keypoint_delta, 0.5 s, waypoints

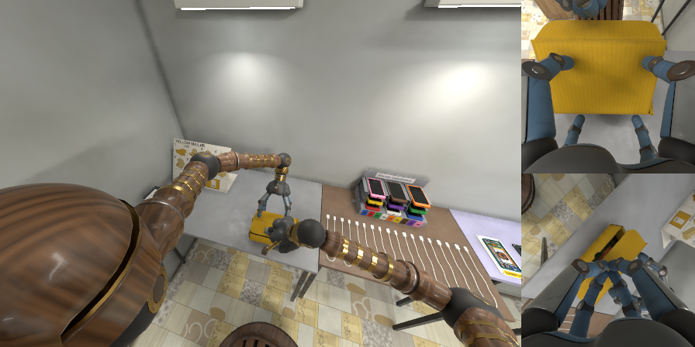R 58 706 381, -31 84 44, 23 -39 89, 6, tips 0 -12 180, 13 0 180, 0 13 179, -13 0 179. L 69 769 529, -17 76 -63, -82 -46 -33, 159, tips 0 90 179, 90 0 179, 0 -89 179, -90 0 179. Base. Head 25 42. Camera 1699, 0 67 74, 100 0 0

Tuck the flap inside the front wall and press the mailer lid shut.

R501510499501495509499498501t500501500i499500500m500499500r501500500 L501500499495498499503502502i500500500m500500500r500500500 B500500500
